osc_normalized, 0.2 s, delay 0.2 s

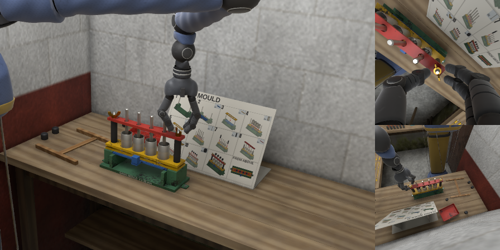R 652 -376 228, 0 1 -100, 67 -74 0, 32, tips 0 -28 176, 15 27 178, -15 26 178. Base. Camera -565 -1238 860, 76 52 -39, 58 -81 6

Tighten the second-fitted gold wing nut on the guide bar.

[-0.002, 0.000, -0.003, 0.000, 0.000, 0.000, 0.59, 0.000, 0.000, 0.000, 0.000, 0.000, 0.000, 0.000, 0.000, 0.000, 0.000, 0.000, 0.000]
